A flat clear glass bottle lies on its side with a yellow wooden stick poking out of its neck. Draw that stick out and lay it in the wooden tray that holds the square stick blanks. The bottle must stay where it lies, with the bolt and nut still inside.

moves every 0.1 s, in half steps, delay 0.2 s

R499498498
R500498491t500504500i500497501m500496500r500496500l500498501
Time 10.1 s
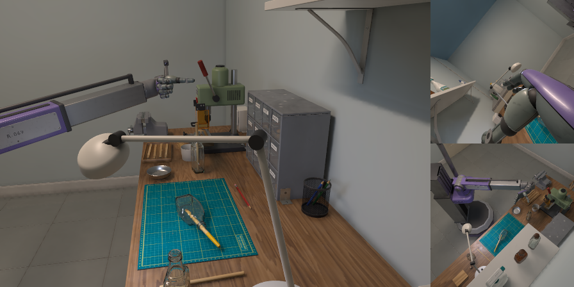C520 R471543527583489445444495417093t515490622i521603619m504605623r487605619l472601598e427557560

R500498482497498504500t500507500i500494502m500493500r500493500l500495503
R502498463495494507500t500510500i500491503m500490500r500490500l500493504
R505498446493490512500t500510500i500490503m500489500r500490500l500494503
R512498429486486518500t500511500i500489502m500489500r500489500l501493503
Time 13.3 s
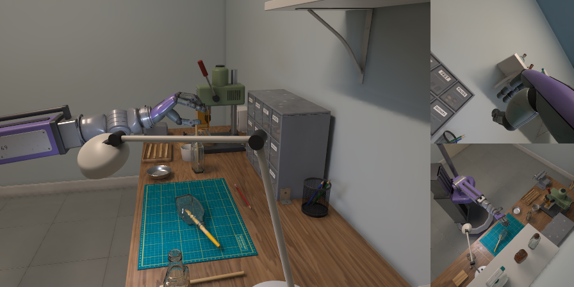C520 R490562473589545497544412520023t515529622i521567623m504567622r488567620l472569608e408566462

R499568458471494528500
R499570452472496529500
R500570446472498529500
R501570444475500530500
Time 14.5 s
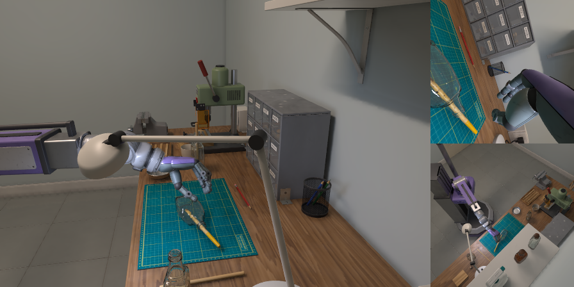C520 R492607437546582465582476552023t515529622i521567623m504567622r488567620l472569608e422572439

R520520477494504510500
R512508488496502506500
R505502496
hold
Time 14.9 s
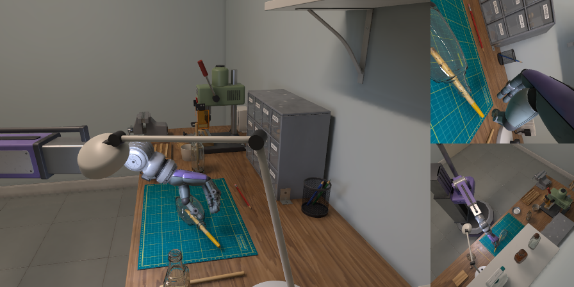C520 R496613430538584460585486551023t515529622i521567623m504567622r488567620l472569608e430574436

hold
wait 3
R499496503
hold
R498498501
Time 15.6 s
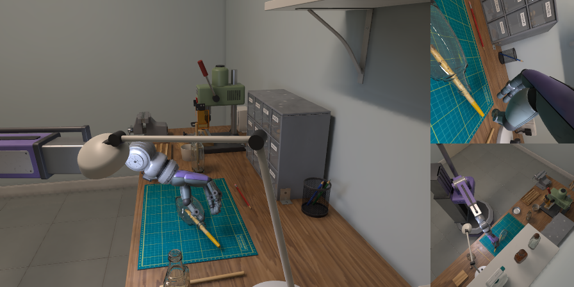C520 R496613431537584460585486551023t515529622i521567623m504567622r488567620l472569608e430574436

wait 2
R500504500
R500514500
R502530499
R505550496
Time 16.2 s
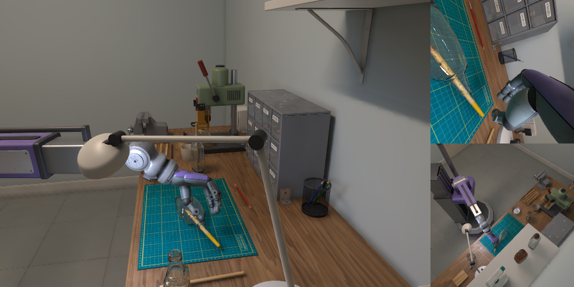C520 R496614431537584460585486551023t515529622i521567623m504567622r488567620l472569608e430575436

R507560492
R507560492
R505548493
R505534496
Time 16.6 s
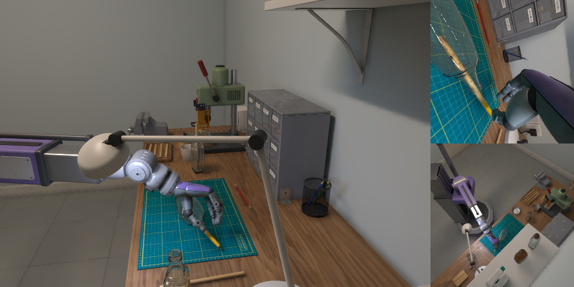C520 R497624429537584460585486551023t515529622i521567623m504567622r488567620l472569608e431584435

R504518498
hold
hold
Rt500502500i500498500m500499501r500497500l500501500
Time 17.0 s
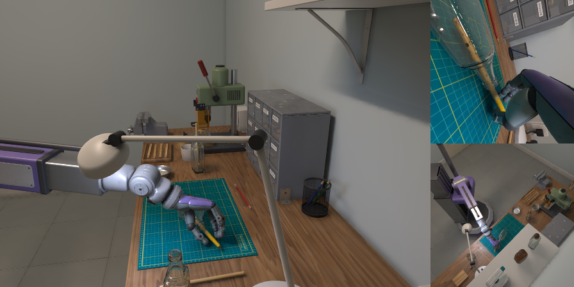C520 R498631428537584460585486551023t515529622i521567623m504567622r488567620l472569608e432589434

Rt500505500i500495500m500496501r500494500l500498500
Rm500496500r500494500
Rt500505500i500495499m500494500r500494500
Rt500504500i500496499m500494500r500494500
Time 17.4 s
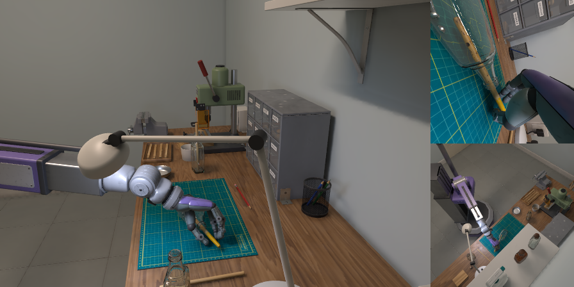C520 R498631428537584460585486551017t515532622i521564623m504564623r488563620l472569608e432588434

Rt500504500m500495500r500494500l500496500
Rt500504500i500499500m500494500r500494500l500493500
Rt500499500i500501501m500496500r500495499l500492500
Rm500499499l501492499
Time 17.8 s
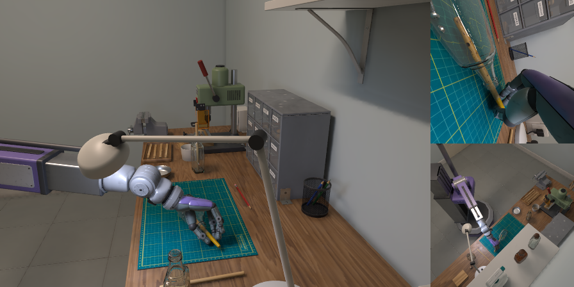C520 R498631429537584460585486551008t515536622i521559622m504559623r488556620l472565608e432588434

Ri500498500l501493499
Ri500496499l500495499
Ri500495499
Ri500496499
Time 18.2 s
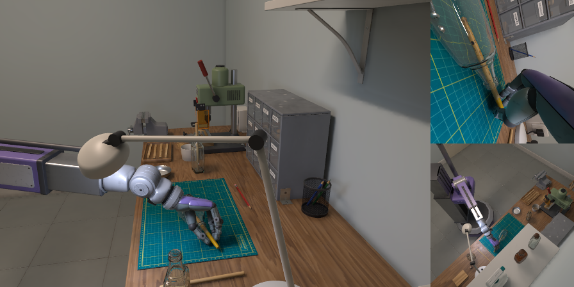C520 R498631429537584460585486551009t515534622i521559622m504557623r488552619l473555607e432588434

Rt500503499i500501500r500501500l500501500
Rt500508498i499500500m500499500
hold
Rt500506498i500498499m500498499r500499500l500499500
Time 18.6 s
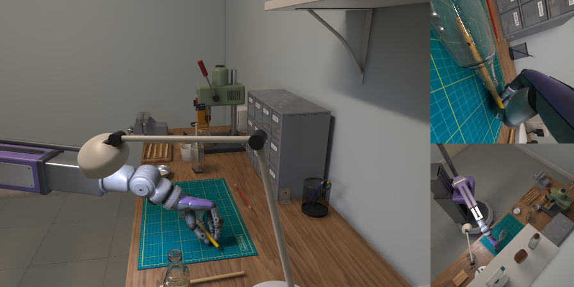C520 R498631429537584460585486551007t515535622i521557622m504557623r488552619l472554607e432588434

Ri500497499m500497499
hold
hold
R503498492501500497500
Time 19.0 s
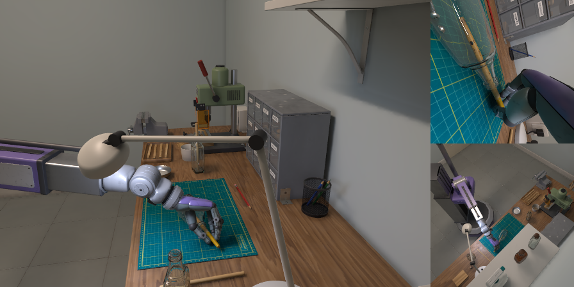C520 R498631429537584460585486551006t515537622i521557621m504557623r488552619l472554607e432588434

R507496483
R518494469500500496500
R527492455497500495500t500506499
R534492441497500490500i500497499
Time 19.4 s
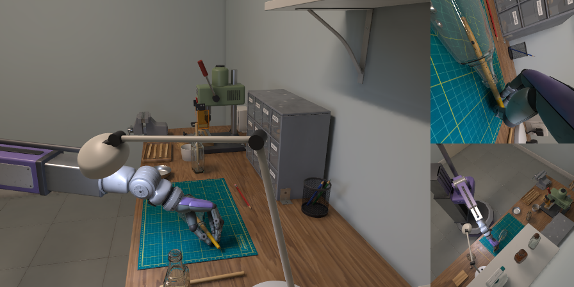C520 R499630426538583460585485551005t515537622i521557621m504557623r488552619l472554607e434589432

R535492436498500487500
R536490433500500487500m500497498
R534488439500500487500t501506497i500497499
R529488450501500488500t501507497
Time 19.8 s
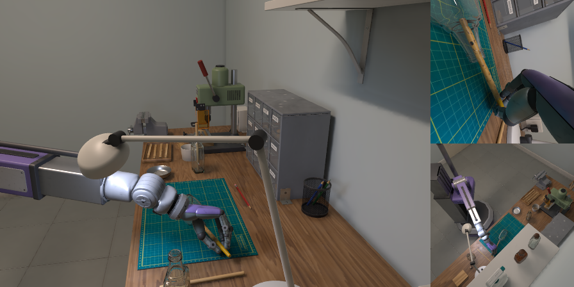C520 R507629414544580459584480551005t515537622i521557621m504557623r488552619l472554607e439590421

R523490464502500490500
R520482486501500493500
R519472506500500496500
R519464524500500496500
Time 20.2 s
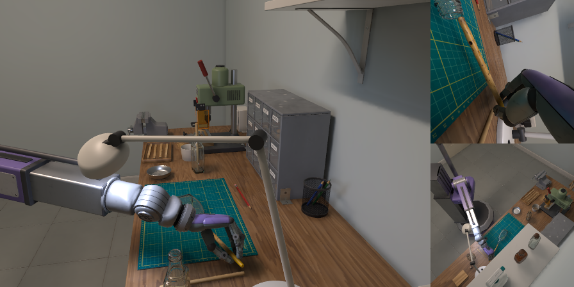C520 R513627405550577460582473551005t516537622i521557621m504557622r488552619l472554607e442591414

R518460531
R514468529501500497500
R509478518
R504488509
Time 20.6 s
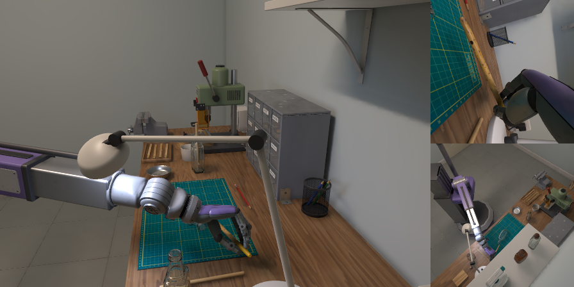C520 R517620409552576460581471551005t516537622i521557621m504557622r488552619l472554607e445586418

hold
hold
Rt499506498i500496499m501497499
R496498502
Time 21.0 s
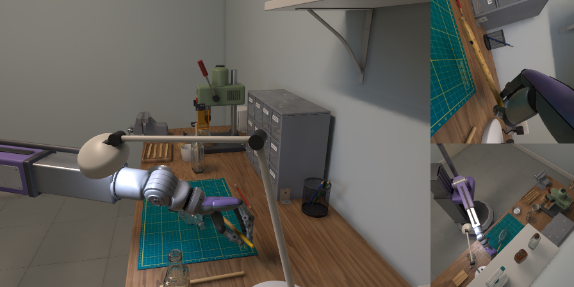C520 R518618411552576461581470551005t516537622i521557621m504557622r488552619l472554607e446585419

R491496509
R484492517
R472484534500502500500
R460480551
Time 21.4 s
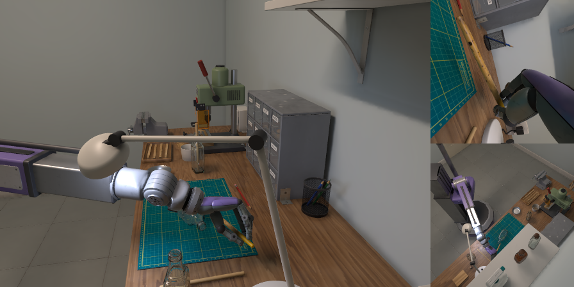C520 R517618412552576461581470551005t515537622i521556621m504557622r488552619l472554607e444584420

R448476572498504501500
R443474588499504503500
R442474600499506503500
R446476604499506503500
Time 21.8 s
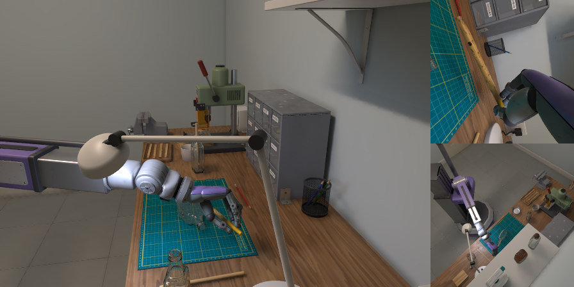C520 R509614423551576459582471549005t515537622i521556621m504557622r488552619l472554607e435580433

R450480607499508503500
R451482609499508503500
R453484608499508503500
R452486611499508503500
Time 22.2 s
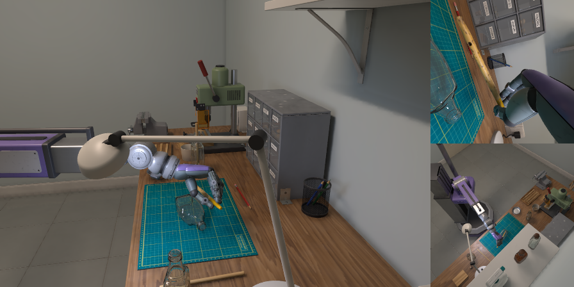C520 R498609445548576456585473545005t515537622i521556621m504557622r488552619l472554607e425576453

R451488609498508501500
R453490608496506502500t501507498i500497500m500496499
R453492608497506504500
R451494609499508503500
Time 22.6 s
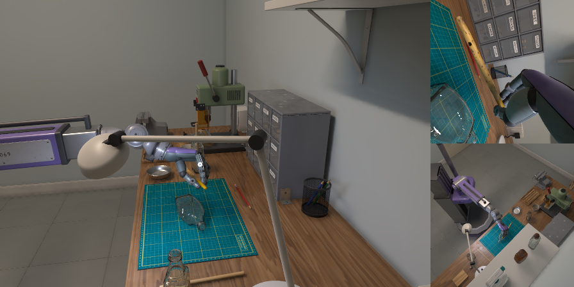C520 R488607467544576452588474541005t515537622i521556621m504557622r488552619l472554607e416574474

R448494608499508503500
R446496609498508501500
R447498606496508502500
R447500606497508504500
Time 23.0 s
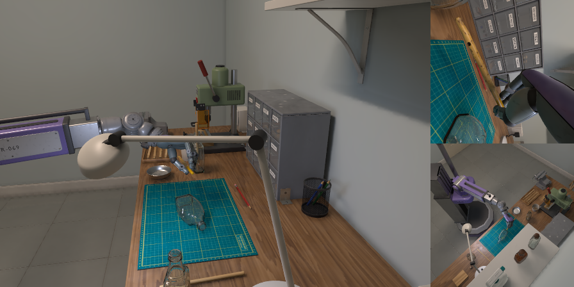C520 R477605490540576449590476536005t515536622i521556621m504557623r488552619l472554607e409573495

R446500604499508503500
R445502605498508501500
R445504605496508502500
R446506604496508502500
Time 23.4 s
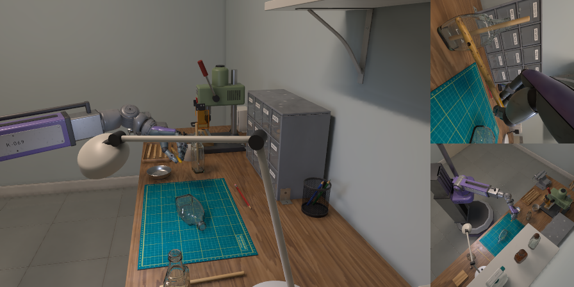C520 R466606512537575445592478531005t515536622i521556621m504557623r488552619l472554607e401573516

R446506607498506501500
R447508606498506501500
R449512605499506503500
R454514605499506503500
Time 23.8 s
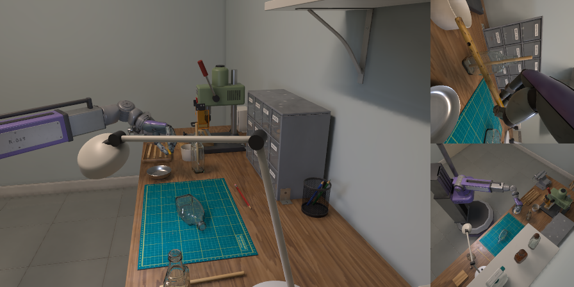C520 R455607534534574442594478527005t515536622i521556621m504557623r488552619l472554607e394574538

R457514608498506501500
R462516610498506501500
R470518611498504501500
R477520607498504501500
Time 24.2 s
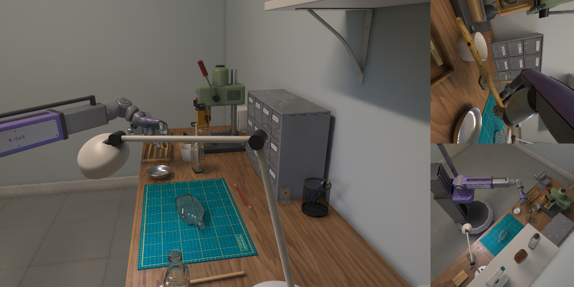C520 R445610556530573439595479523005t515536622i521556621m504557623r488552619l472554607e388577560

R489518592
R497516575
R501512551
R502506530
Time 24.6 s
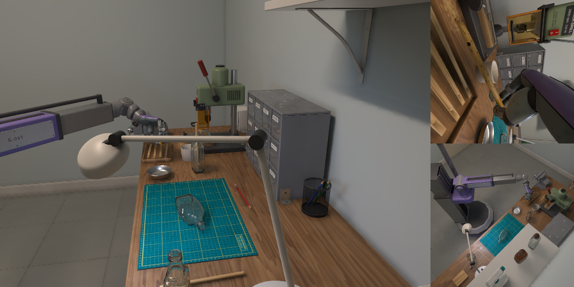C520 R441614577529572437596480521005t515536622i521556621m504557623r488552619l472554607e388581580

R502502513
hold
hold
R501496497
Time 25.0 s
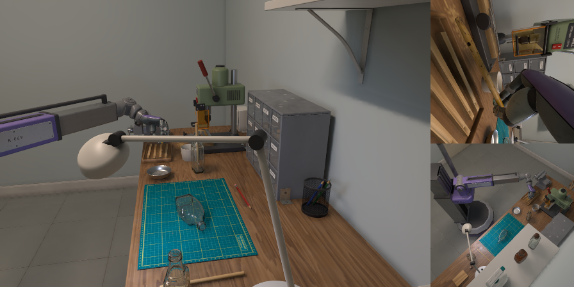C520 R442616584529572437596480521005t515536622i521556621m504557623r488552619l472554607e388582585

hold
R501498497500502500500
R501502497
R501508497502502499500
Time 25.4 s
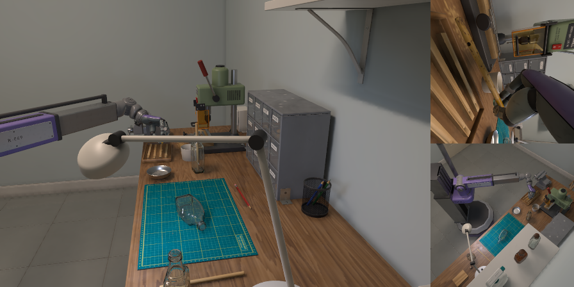C520 R442616584528572437596480520005t515536622i521556621m504557623r488552619l472554607e388582585

R500520496504500500500
R500534496504502500500
R500542496503502501500
R499540498
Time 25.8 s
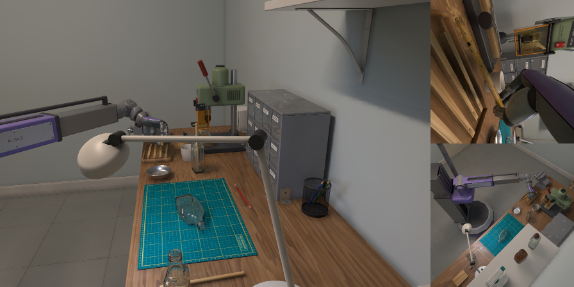C520 R442620583528574438596480519005t515536622i521556621m504557623r488552619l472554607e388585584

R499530498
R499522498
R501512497
hold
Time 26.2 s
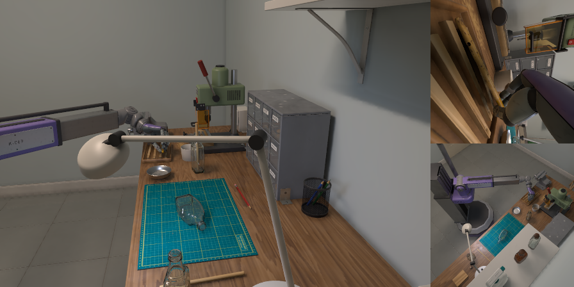C520 R442628583527574438596480518005t515536622i521556621m504557623r488552619l472554607e389591584

hold
Rt501505498i500498499
Rt500502500i500499500m500499500
Rt500499500i500501500m500501500
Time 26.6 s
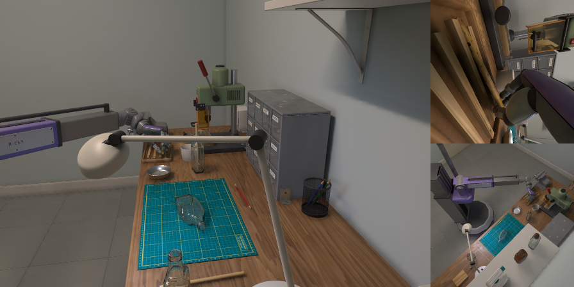C520 R442628583527574438596480518005t515536622i521556621m504557623r488552619l472554607e389592584

Rr500501500l500501500
Rt500499500m500501500r500502500l500502500
Ri500501500m500501500
Rt501496500i500503501m500503500r500504500l499504500
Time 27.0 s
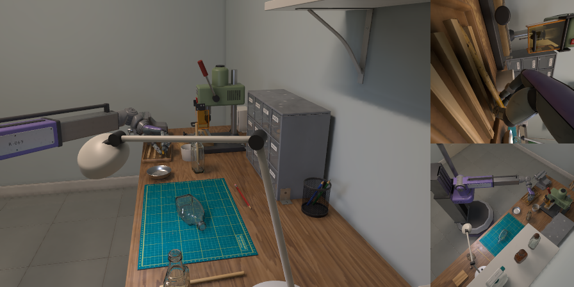C520 R442628583527574438596480518008t515535622i522557622m504558623r488552619l472554607e389592584

Rt501492499i500508501m500507499r500508500l499508501
Rt501490500i500508501m500507500r500509500l499510501
Rt501491500r500509500l500508501
Rr500507500l501506500
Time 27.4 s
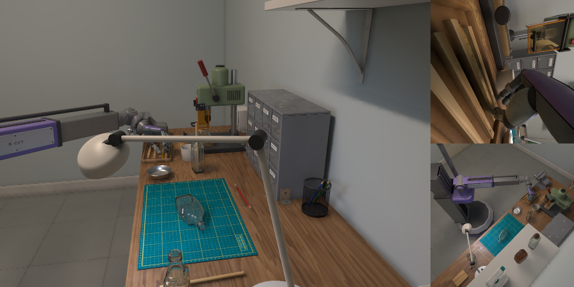C520 R442628583527574438596480518019t514530621i522564623m504564623r488560619l471562608e389592584

hold
hold
R499498498t502498501
hold
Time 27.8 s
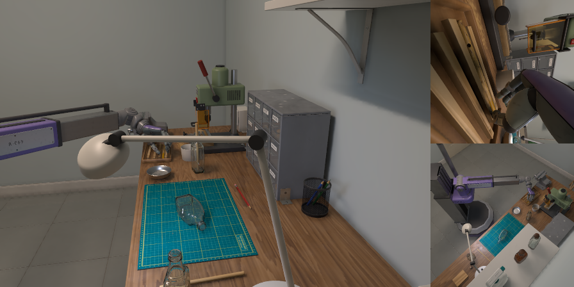C520 R442628583527574438596480518025t514526621i522566623m504566623r488567619l472568608e389592584

R499496498t503499501
R501496497
R501488497t503500501
R499480498t502498501i499502500m500502500r500502500l500503500
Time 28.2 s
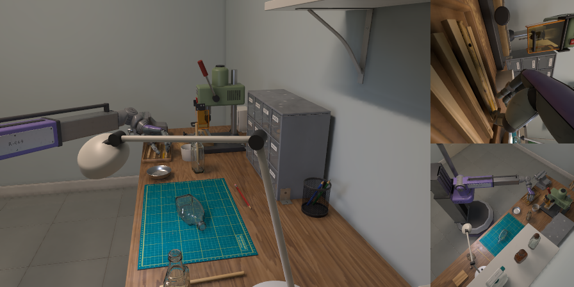C520 R442628583527574438596480518025t515526622i522566623m504566623r488567619l472568608e389591584

R496462497t500496500i499506500m500506500r500506500l501506500
R492446497t498493500i500509500m500509500r500509500l501507500
R482428500t498493500i500509500m500509500r500509500l501507499
R472420502t499496499i500506499l500506499
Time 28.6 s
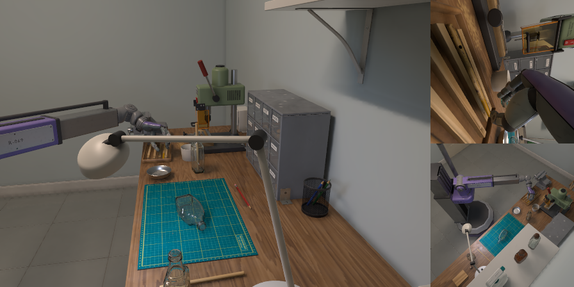C520 R441621583527574439596480518035t516522622i521571624m504572623r487572619l473574608e388586584

R470426502
R473438500
R482456500
R488474499
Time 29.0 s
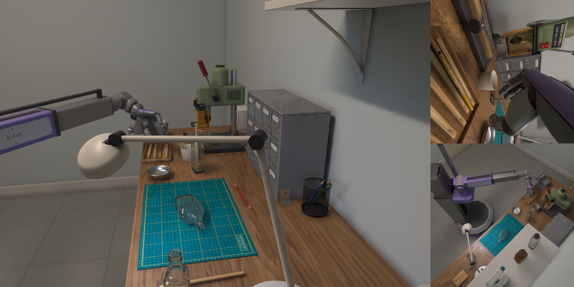C520 R435606584527574439596480518044t515518622i521577623m504577623r487578619l473579607e383573584

R495486498
hold
hold
hold
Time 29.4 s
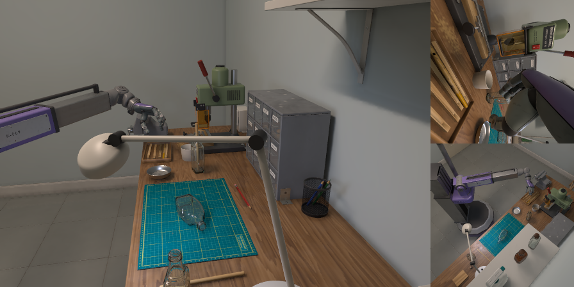C520 R434603584527574439596480518044t515518622i521577623m504577623r487578619l473579607e382570585

hold
hold
R500498496
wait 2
R501498497
hold
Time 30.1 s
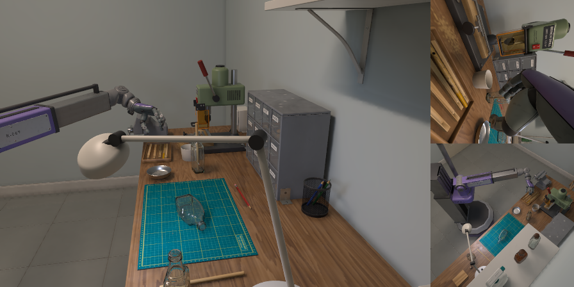C520 R434603584527574438596480518044t515518622i521577623m504577623r487578619l473579607e382570584

hold
hold
hold
hold
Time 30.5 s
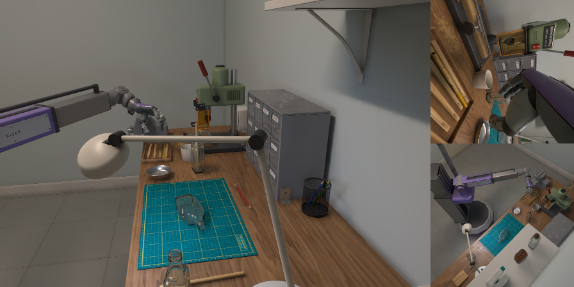C520 R434603584527574438596480518044t515518622i521577623m504577623r487578619l473579607e382570584

hold
hold
hold
hold
